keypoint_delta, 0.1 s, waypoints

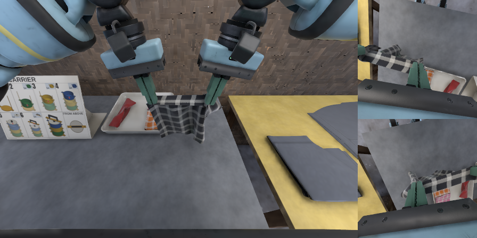R 82 185 252, -18 98 -4, -98 -18 0, 2. L -70 184 253, 18 98 -4, -98 18 -1, 2. Base. Head 0 46. Camera 1306, 0 72 70, 100 0 0

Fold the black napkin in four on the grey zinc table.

R499502488498499490507501490 L497502488506499490497500491 B501500500 E499500
